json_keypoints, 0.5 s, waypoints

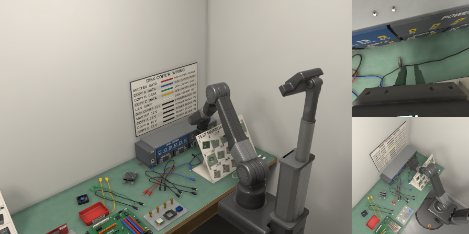R 635 -201 83, 21 -3 -98, -12 -99 0, 20. Base. Camera -664 1061 1189, 69 -57 -44, -65 -76 -4
{"arm": {"points": [610.0, -197.7, 200.5, 637.1, -181.1, 83.1, 632.4, -220.6, 83.2]}, "base": [0.0, 0.0, 0.000]}

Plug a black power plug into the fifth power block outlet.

{"arm": {"points": [614.7, -155.9, 176.6, 638.1, -139.1, 58.4, 632.8, -178.5, 58.5]}, "base": [-0.1, 0.1, 0.000]}
